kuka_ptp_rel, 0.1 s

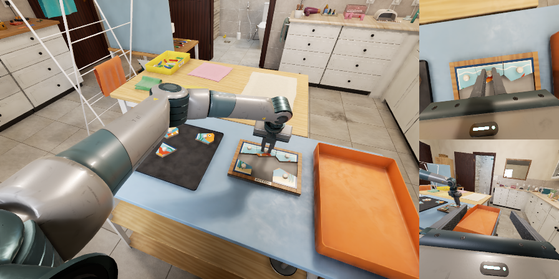R joints -44 24 66 141 112 -48 138, 339 -451 272, 93 36 -7, 36 -93 -3, 128. L joints 80 17 -95 74 -113 73 69, 763 75 38, 29 4 -95, 12 -99 0, 18. Torso joints 706. Base. Head 26 43. Camera 128 35 637, 66 32 -68, 44 -90 0

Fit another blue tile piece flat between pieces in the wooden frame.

L: PTP_REL {A1 0.03, A2 -0.08, A3 0.00, A4 -0.20, A5 0.15, A6 0.07, A7 -0.25}
L: GRIP(37.5)
